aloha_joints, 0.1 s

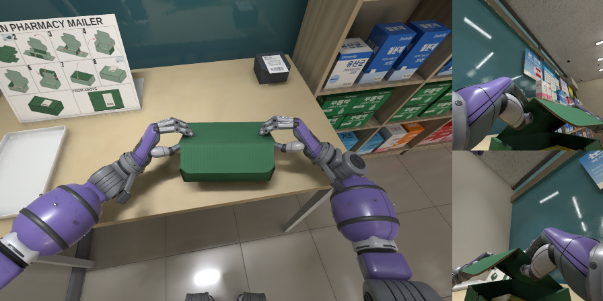R joints 25 16 1 83 124 -68 -68, 456 -98 134, 13 95 -28, 54 17 82, 9, tips 16 36 124, 21 60 125, 5 60 126, -12 60 122. L joints 28 44 -36 92 2 43 69, 451 97 136, 29 -92 -26, -56 6 -83, 2, tips 15 -41 122, 21 -58 124, 4 -59 124, -12 -65 121. Torso joints 466. Base. Head 0 56. Camera 141 0 541, 56 0 -83, 0 -100 0
[0.485, 0.763, -0.627, 1.600, 0.043, 0.742, 1.207, 0.02, 0.015, -0.041, 0.122, 0.021, -0.058, 0.124, 0.004, -0.059, 0.124, -0.012, -0.065, 0.121, 0.444, 0.286, 0.021, 1.452, 2.169, -1.192, -1.192, 0.10, 0.016, 0.036, 0.124, 0.021, 0.060, 0.125, 0.005, 0.060, 0.126, -0.012, 0.060, 0.122, 0.466, 0.000, 0.000, 0.000, 0.003, 0.979]

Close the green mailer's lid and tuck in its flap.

[0.488, 0.763, -0.630, 1.600, 0.043, 0.740, 1.210, 0.00, 0.015, -0.045, 0.121, 0.020, -0.055, 0.123, 0.004, -0.056, 0.123, -0.012, -0.065, 0.121, 0.544, 0.326, -0.028, 1.333, 2.173, -1.309, -1.175, 0.07, 0.015, 0.038, 0.123, 0.021, 0.059, 0.125, 0.005, 0.059, 0.125, -0.012, 0.061, 0.122, 0.466, 0.000, 0.000, 0.000, 0.004, 0.978]
